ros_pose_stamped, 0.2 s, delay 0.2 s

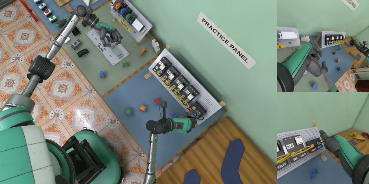R 684 -223 144, 57 10 -81, 52 -81 26, 0, tips 65 96 80, 23 54 80, 5 55 83, -12 52 79, -29 49 69. L 621 271 238, -37 -80 -47, -93 29 23, 12, tips 18 -28 106, 18 -66 108, 6 -44 74, -10 -40 66, -22 -39 60. Base. Camera 382 -212 1125, 19 23 -95, 77 -64 0
right_pose: {position: {x: 0.6843, y: -0.2226, z: 0.1436}, orientation: {x: 0.903, y: 0.301, z: 0.303, w: 0.045}}
right_gripper: {position: 0.0000}
right_thumb: {thumb_x: 0.0646, thumb_y: 0.0958, thumb_z: 0.0797}
right_index: {index_x: 0.0226, index_y: 0.0542, index_z: 0.0796}
right_middle: {middle_x: 0.0049, middle_y: 0.0547, middle_z: 0.0834}
right_ring: {ring_x: -0.0122, ring_y: 0.0515, ring_z: 0.0790}
right_little: {little_x: -0.0293, little_y: 0.0486, little_z: 0.0689}
left_pose: {position: {x: 0.6211, y: 0.2712, z: 0.2384}, orientation: {x: 0.555, y: -0.655, z: 0.216, w: 0.465}}
left_gripper: {position: 0.0117}
left_thumb: {thumb_x: 0.0178, thumb_y: -0.0282, thumb_z: 0.1063}
left_index: {index_x: 0.0177, index_y: -0.0659, index_z: 0.1081}
left_middle: {middle_x: 0.0064, middle_y: -0.0440, middle_z: 0.0740}
left_ring: {ring_x: -0.0097, ring_y: -0.0403, ring_z: 0.0660}
left_little: {little_x: -0.0216, little_y: -0.0394, little_z: 0.0597}
base: {forward: 0.0000, left: 0.0000, turn_left: 0.000}

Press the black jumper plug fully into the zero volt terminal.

right_pose: {position: {x: 0.7115, y: -0.2112, z: 0.1411}, orientation: {x: 0.907, y: 0.304, z: 0.287, w: 0.045}}
right_thumb: {thumb_x: 0.0640, thumb_y: 0.0956, thumb_z: 0.0797}
right_index: {index_x: 0.0225, index_y: 0.0535, index_z: 0.0793}
right_middle: {middle_x: 0.0049, middle_y: 0.0544, middle_z: 0.0839}
right_ring: {ring_x: -0.0122, ring_y: 0.0516, ring_z: 0.0796}
right_little: {little_x: -0.0293, little_y: 0.0486, little_z: 0.0688}
left_pose: {position: {x: 0.6210, y: 0.2713, z: 0.2383}, orientation: {x: 0.555, y: -0.655, z: 0.216, w: 0.465}}
left_gripper: {position: 0.0119}
left_thumb: {thumb_x: 0.0177, thumb_y: -0.0281, thumb_z: 0.1063}
left_middle: {middle_x: 0.0065, middle_y: -0.0440, middle_z: 0.0733}
left_ring: {ring_x: -0.0097, ring_y: -0.0403, ring_z: 0.0661}
left_little: {little_x: -0.0214, little_y: -0.0395, little_z: 0.0598}
base: {forward: 0.0002, left: 0.0000, turn_left: 0.000}
